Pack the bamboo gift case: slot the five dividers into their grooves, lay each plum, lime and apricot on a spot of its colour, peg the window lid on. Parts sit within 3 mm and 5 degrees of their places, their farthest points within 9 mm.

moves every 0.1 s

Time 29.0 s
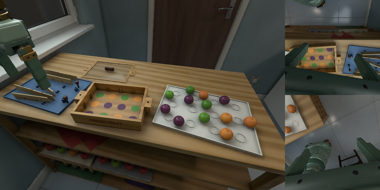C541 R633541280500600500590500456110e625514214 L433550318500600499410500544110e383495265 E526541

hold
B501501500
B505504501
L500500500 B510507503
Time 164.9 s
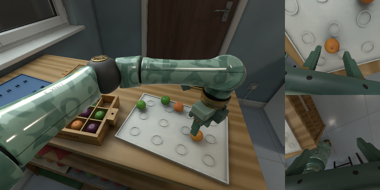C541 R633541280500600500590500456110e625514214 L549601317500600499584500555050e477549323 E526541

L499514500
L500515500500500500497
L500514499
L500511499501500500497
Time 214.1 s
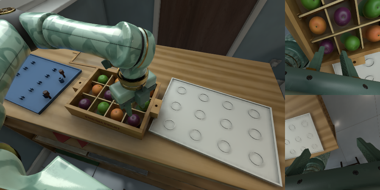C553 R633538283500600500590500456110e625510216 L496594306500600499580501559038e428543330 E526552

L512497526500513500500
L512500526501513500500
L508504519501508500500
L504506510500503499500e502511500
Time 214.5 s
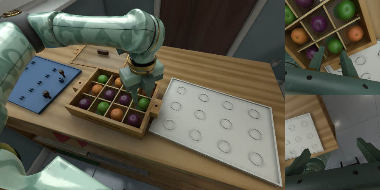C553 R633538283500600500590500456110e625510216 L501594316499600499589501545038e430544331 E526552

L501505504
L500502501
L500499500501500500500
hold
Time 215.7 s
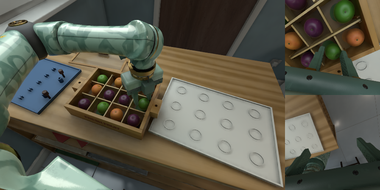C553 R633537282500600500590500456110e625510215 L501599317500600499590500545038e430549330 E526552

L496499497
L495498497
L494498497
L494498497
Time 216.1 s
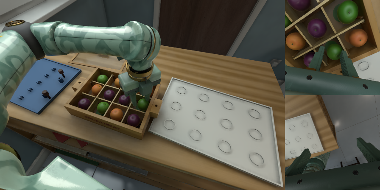C553 R633537282500600500590500456110e625510215 L499599316500600499590500545038e428549329 E526552

L495498497
L495498497
L495498497
L497497498
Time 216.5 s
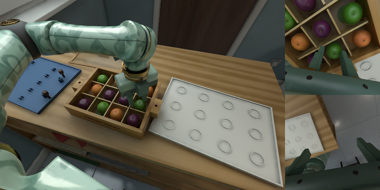C553 R633537282500600500590500456110e625510215 L497598315500600499590500545038e426548329 E526552

L499495499
hold
hold
hold
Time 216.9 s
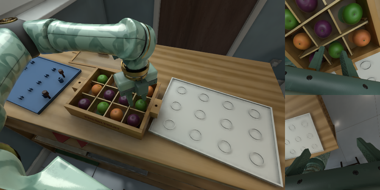C553 R633537282500600500590500456110e625510215 L497597315500600499590500545038e426547329 E526552

hold
hold
hold
L503499501500502500500
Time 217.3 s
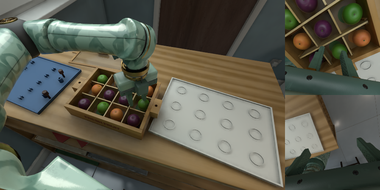C553 R633537282500600500590500456110e625510215 L497597315500600499590500545038e426547329 E526552

L506500502500504500500
L507500502500505500500
L507500502500505500500
L504501501
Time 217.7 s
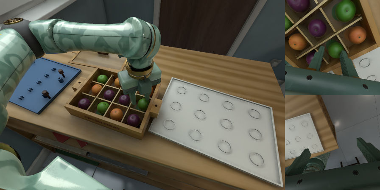C553 R633537282500600500590500456110e625510215 L500597316500600499592501538038e429548330 E526552

L501503500500501500500
L500503500
L499502500
L497501499
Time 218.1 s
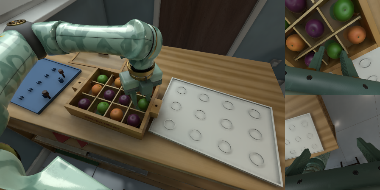C553 R633537282500600500590500456110e625510215 L500598316500600499593501537038e429549330 E526552

L496500498
L495499498
L495498497
L495499497
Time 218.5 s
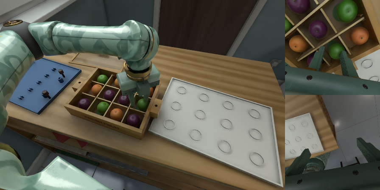C553 R633537282500600500590500456110e625510215 L498598315500600499593501537038e427549329 E526552

L495500498
L495500498
L495499498
L497497498
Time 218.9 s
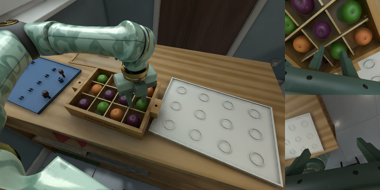C553 R633537282500600500590500456110e625510215 L496598315500600499593501537038e425548329 E526552

L499496499
L499497499
hold
L500499500
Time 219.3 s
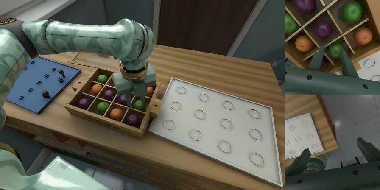C553 R633537282500600500590500456110e625510215 L496597314500600499593501537038e425548329 E526552

hold
L500499500500499500500
L501499500500494500500
L502500500500489500500
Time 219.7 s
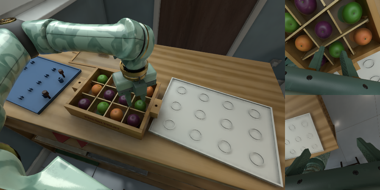C553 R633537282500600500590500456110e625510215 L496597315500600499591501541038e425547329 E526552

L503500500500486500500
L504500499500483500500
L504499500500482500500
L504499500501483500500
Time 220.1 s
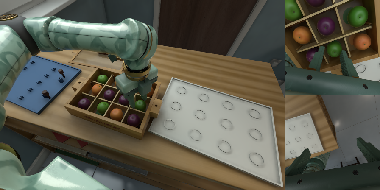C553 R633537282500600500590500456110e625510215 L498597315500600499579501562038e427545330 E526552

L504500500500483500500
L504500500500483500500
L503502500500486500500e503502500
L502504500500490500500
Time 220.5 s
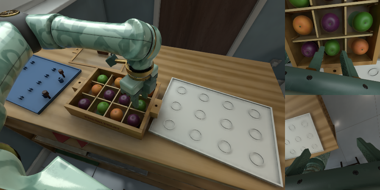C553 R633537282500600500590500456110e625510215 L499598315499600499561501579038e429545330 E526552

L501506500500494500500
L500507499
L500504499
hold
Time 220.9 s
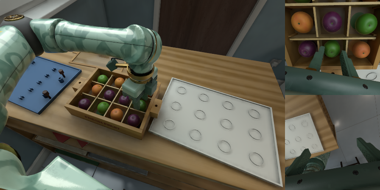C553 R633537282500600500590500456110e625510216 L500600315499600499557501582038e429546330 E526552

L500501500
hold
L500501500500501500497
hold
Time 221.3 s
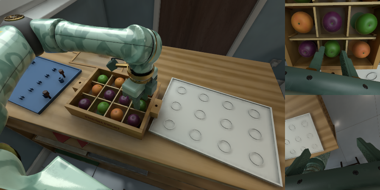C553 R633537282500600500590500456110e625510216 L500600315499600499557501582034e429546330 E526552

L500501500500500499497
hold
L499500499500500500497
hold
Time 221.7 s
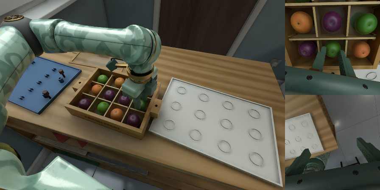C553 R633537282500600500590500456110e625510216 L500600315500600499557501582029e429546330 E526552

hold
L500501500500500500497
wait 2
L500501500500500500504
hold
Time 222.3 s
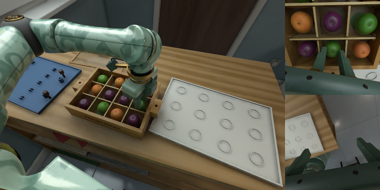C553 R633537282500600500590500456110e625510216 L500600315500600499557501582032e429546330 E526552

hold
hold
L499499499500501500497
L499499499500501500490
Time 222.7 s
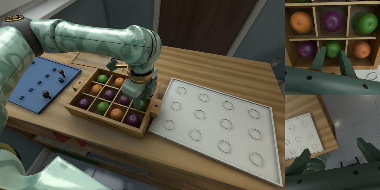C553 R633537282500600500590500456110e625510216 L500600315500600499558501582026e429547330 E526552

L500499500500500500500
L500502500500500500507
hold
hold
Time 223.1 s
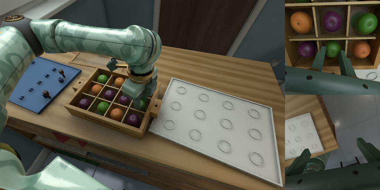C553 R633537282500600500590500456110e625510216 L500600315500600499558501582032e429547330 E526552

hold
hold
hold
L500491500
L500483501
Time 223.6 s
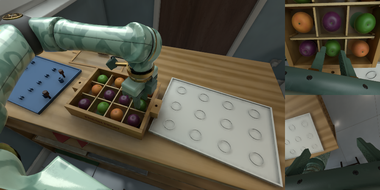C553 R633537282500600500590500456110e625510215 L500598315500600499558501582032e429546330 E526552

L504481509500505500500
L509484519500510500512
L512491526500514500500
L512499527500515500500
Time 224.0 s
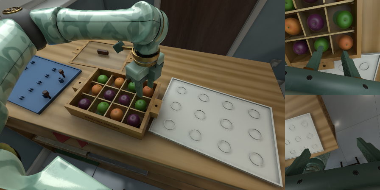C553 R633537282500600500590500456110e625510216 L504593324500600499570501571044e432543331 E526552

L509505520501511500500
L505507512501506500500
L502504505
hold
